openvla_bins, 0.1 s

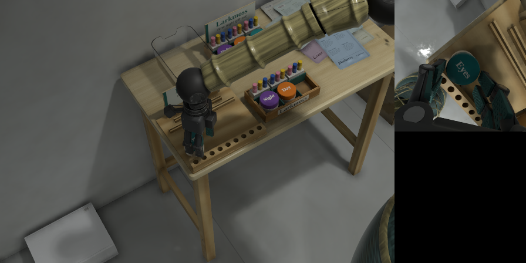R 7 24 1536, 6 58 81, 39 -76 51, 62. Camera 1324, -6 -58 -81

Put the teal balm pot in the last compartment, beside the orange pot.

128 128 128 128 128 128 108
